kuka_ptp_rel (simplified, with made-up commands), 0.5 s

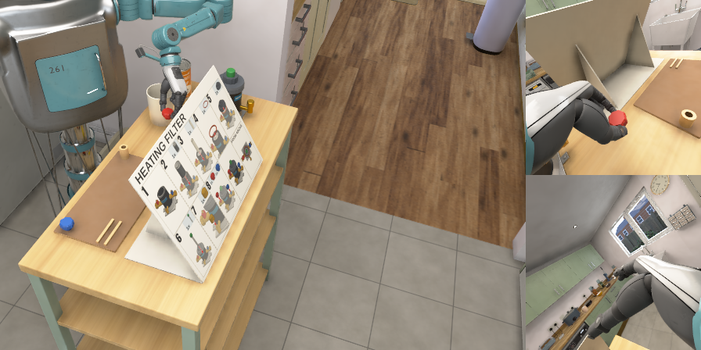R joints 47 71 19 117 -104 67 -81, 415 -378 526, 66 75 -6, 75 -64 14, 96, tips 15 -12 123, 21 106 124, 4 106 125. L joints 89 67 -85 139 53 -70 97, 411 185 126, 8 -37 -93, -98 -19 -1, 17, tips 16 -25 124, 14 -69 125, 6 -45 63. Torso joints 454. Base. Camera 1568 -367 1126, -55 45 -70, 57 82 8

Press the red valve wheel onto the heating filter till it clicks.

R: PTP_REL {A1 0.05, A2 0.02, A3 -0.14, A4 -0.04, A5 -0.03, A6 -0.07, A7 0.00}
L: PTP_REL {A1 -0.96, A2 21.22, A3 3.42, A4 -7.08, A5 16.91, A6 13.09, A7 -28.39}
L: GRIP(1.7)
L: SET_thumb({thumb_x -1.4, thumb_y -0.6, thumb_z -0.7})
